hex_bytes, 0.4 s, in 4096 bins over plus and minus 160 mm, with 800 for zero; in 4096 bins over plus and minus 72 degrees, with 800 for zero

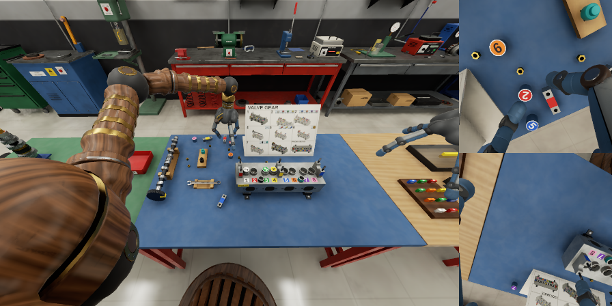R 639 390 339, 0 100 0, -94 0 35, 195, tips 0 -110 179, 146 0 157, 0 109 179, -146 0 157. L -26 584 711, -9 99 -8, -95 -11 -30, 46, tips 0 33 179, 146 0 157, 0 -33 179, -146 0 158. Base. Head 20 46. Camera 693, 0 72 69, 100 0 0

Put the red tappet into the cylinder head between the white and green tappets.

80080080080080080000080080080080080080080080080080080080075267F8EF8987D65D0C2F800800800800800800800800800800800800800800800800800
